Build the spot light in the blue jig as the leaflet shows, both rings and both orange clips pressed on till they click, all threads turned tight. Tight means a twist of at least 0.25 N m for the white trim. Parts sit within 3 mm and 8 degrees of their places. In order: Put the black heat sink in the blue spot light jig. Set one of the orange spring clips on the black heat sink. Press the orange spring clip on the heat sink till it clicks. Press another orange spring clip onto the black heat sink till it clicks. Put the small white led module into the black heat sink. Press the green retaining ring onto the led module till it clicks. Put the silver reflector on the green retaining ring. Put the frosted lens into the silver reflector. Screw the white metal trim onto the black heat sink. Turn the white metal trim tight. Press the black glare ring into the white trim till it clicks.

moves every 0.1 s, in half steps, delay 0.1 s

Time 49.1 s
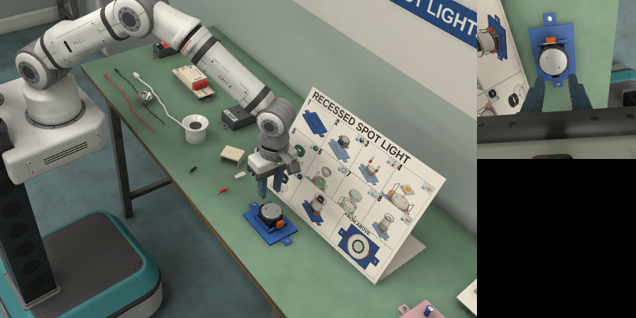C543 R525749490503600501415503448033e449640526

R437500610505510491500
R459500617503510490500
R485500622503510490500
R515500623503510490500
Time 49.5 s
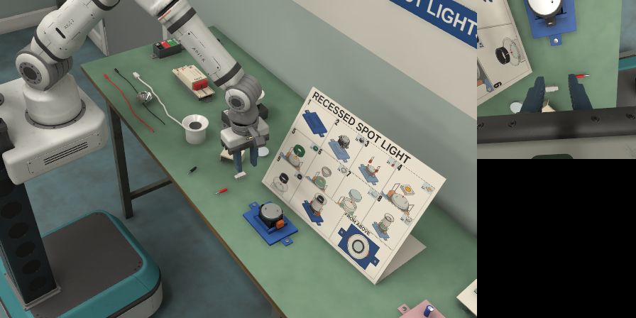C543 R514748510509600502412509453033e442630535

R539500620503510490500
R555500615503510490500
R565500610503510490500
R568500607503510490500
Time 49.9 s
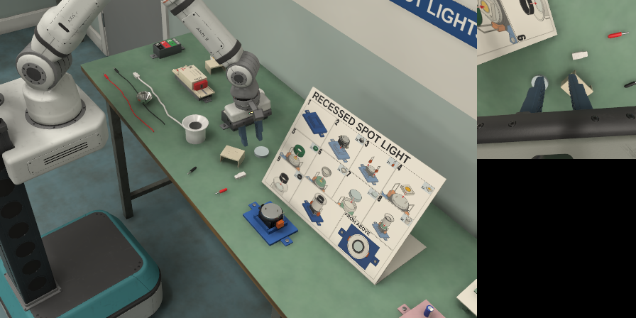C543 R521748536516599502410516460033e442628547

R571498605501510490500
R581498598502510488500
R593498587502510488500
R607500565501510490500
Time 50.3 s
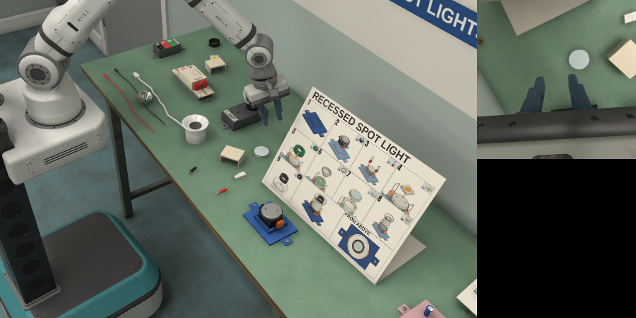C543 R536748558523597502408522467033e449633558

R619500541501510490500
R626500514502510488500
R627498491501508490500
R625498478501508492500
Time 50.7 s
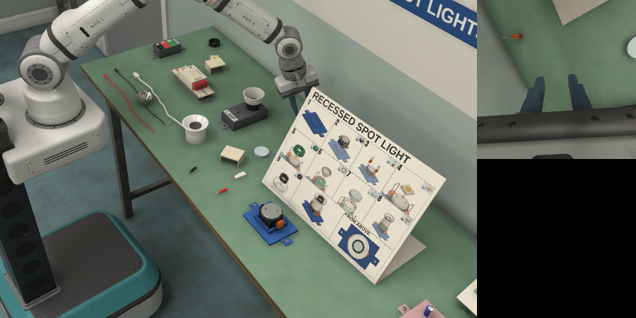C543 R560748568530595501408529474033e461647563

R621502472500506494500
R601518474500504494500
R579532477
R547538484499500497500
